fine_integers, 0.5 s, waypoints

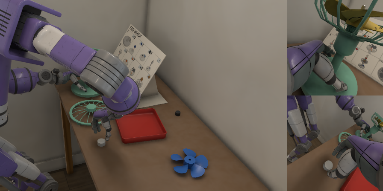R 233 -306 58, 0 0 -100, 8 100 0, 47, tips 15 16 125, 24 78 126, 7 77 125, -10 41 66. L 461 51 41, 51 -71 -50, -86 -48 -19, 96, tips 18 7 123, 21 -106 124, 4 -106 125, -12 -107 122. Base. Camera -382 -994 822, 66 53 -53, 66 -75 7
23277,-30588,5814,1236,31386,-38,4657,1476,1607,12464,2372,7783,12597,650,7744,12550,-1006,4050,6613,46118,5074,4105,20395,-13495,13287,9600,1783,689,12297,2111,-10570,12422,405,-10624,12529,-1247,-10673,12238,0,0,0

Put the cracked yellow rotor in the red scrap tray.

23303,-30581,5786,1237,31396,-37,6873,1568,-977,12404,1663,10523,12426,599,4449,7980,-1004,4050,6624,46023,5043,3632,20413,-13524,13179,9600,983,688,12297,2111,-10567,12423,399,-10620,12530,-1449,-10374,12236,-12,0,0
